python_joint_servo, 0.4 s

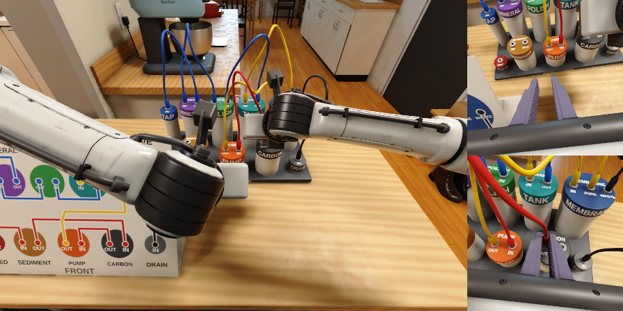R joints 83 28 -87 102 39 -78 79, 621 -84 150, 73 1 -68, 0 -100 -1, 13. L joints 110 19 -107 130 55 -88 116, 455 45 175, 72 0 -70, 0 -100 0, 25. Torso joints 375. Base. Head 0 43. Camera 152 0 509, 73 0 -68, 0 -100 0
right.servo_j([1.451, 0.489, -1.527, 1.781, 0.672, -1.364, 1.378])
right.gripper.move(0.013)
left.servo_j([1.912, 0.327, -1.870, 2.266, 0.954, -1.529, 2.022])
left.gripper.move(0.025)
torso.move(0.375)
base.move(0.000, 0.000, 0.000)
head.move(0.001, 0.751)

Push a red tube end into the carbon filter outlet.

right.servo_j([1.405, 0.483, -1.560, 1.756, 0.624, -1.320, 1.401])
right.gripper.move(0.000)
left.servo_j([1.909, 0.330, -1.872, 2.257, 0.953, -1.520, 2.012])
